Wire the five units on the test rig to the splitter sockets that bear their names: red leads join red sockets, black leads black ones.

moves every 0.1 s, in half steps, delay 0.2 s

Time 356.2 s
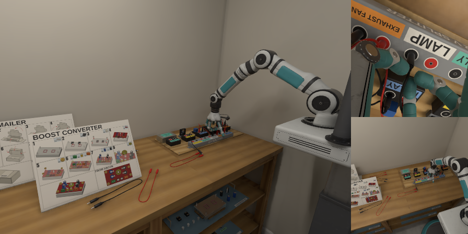C517 R576623585503600507401504487015t500484633i611464631m509512633r491512633l390464632e624494521

R503452499t500489500m507510500r492510500
R503464499t500491501m506508501r494509501
R503476499l497499497
R503488499m502503501r498503501
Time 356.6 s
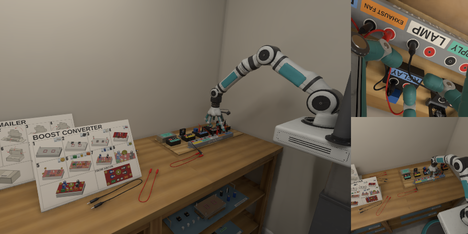C517 R576613586503600508401504487041t500471633i611464631m517522633r483523632l389464631e626489518

Rr499501501
hold
hold
R496498485499504502500t500504499m498497499r502497499l499500499
R488500465499510502500t500505499m497496499r503496499
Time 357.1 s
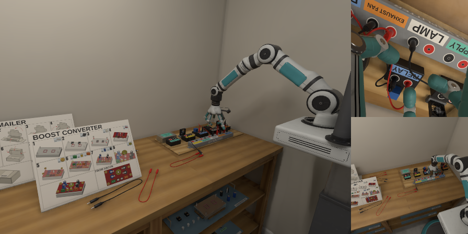C517 R576611586503600507401504487050t500467634i611464631m519526634r481527634l388464630e627488518

R474500434499518502500
R465504409498526503500m497497499r502497499
R458504394498530503500m498498500r502497500
R456506390496532502500
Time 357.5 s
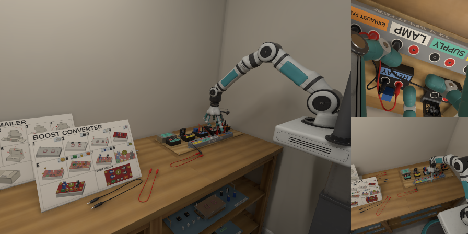C517 R572612576502600506400502497041t500472633i611464631m517523633r483524633l390464631e625486514

R458516391495532504500t500502500r500499500
R459532397495530504500r500499500l497499497
R463548402496528502500
R464562408496526502500
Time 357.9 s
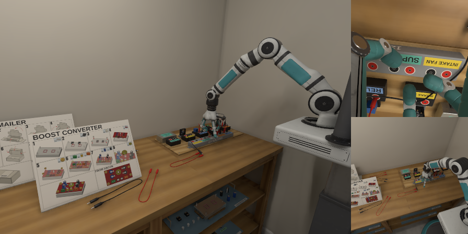C517 R562615552501600504402500520037t500473633i611464631m515521633r484521633l390464631e620482505

R466568414496524502500
R471564425496522502500
R479550445496516502500
R489532466499510502500
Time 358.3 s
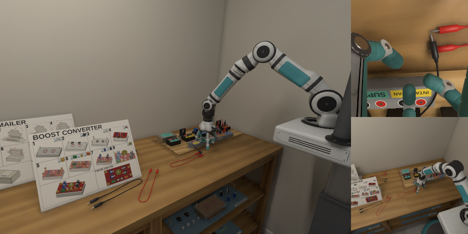C517 R554628533501600501408500539036t500474633i611464631m515521633r484521633l389464631e612486499

R497514483499504502500
R501502496
hold
hold
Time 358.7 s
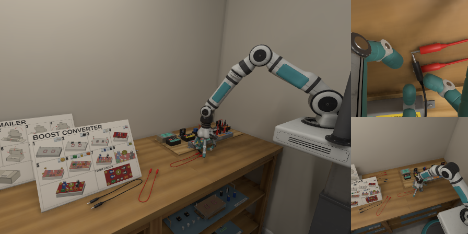C517 R551634526500600500411500545036t500474633i611464631m515521633r484521633l389464631e607491497

R506516499500488500500
R506534499500476500500
R506538499500476500500
R506532499500484500500
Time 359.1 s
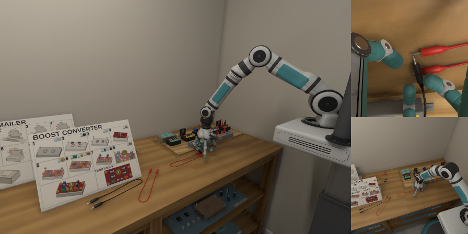C517 R552637526500600500408501539036t500474633i611464631m515521633r484521633l389464631e606492497

R506522499500492500500
R503512499
hold
hold
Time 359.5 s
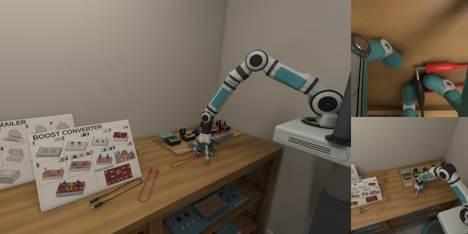C517 R552644526501600500404501529036t500474633i611464631m515521633r484521633l389464631e604497499

Rt500501500m499498500r502499500l498499498
Rt500505500m497496500r503496500
Rt500502499i501500499m499498499r502498499l499500499
Rt500503498i498501502m498497498r502497498l503501503
